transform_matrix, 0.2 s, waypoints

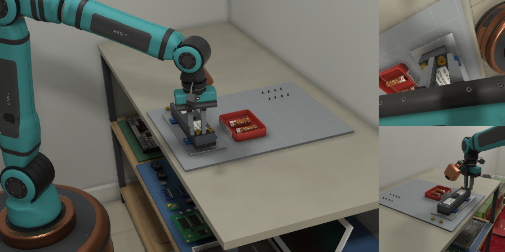R 615 -226 74, 0 0 -100, -100 -6 0, 22. Camera 541 -1786 898, 3 89 -46, 100 -7 -7
matrix: 0.058 -0.998 0.000 0.615 -0.998 -0.058 -0.001 -0.226 0.001 0.000 -1.000 0.074; gripper: 0.022

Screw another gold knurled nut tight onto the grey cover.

matrix: 0.641 -0.768 0.000 0.615 -0.768 -0.641 0.000 -0.227 0.000 0.000 -1.000 0.074
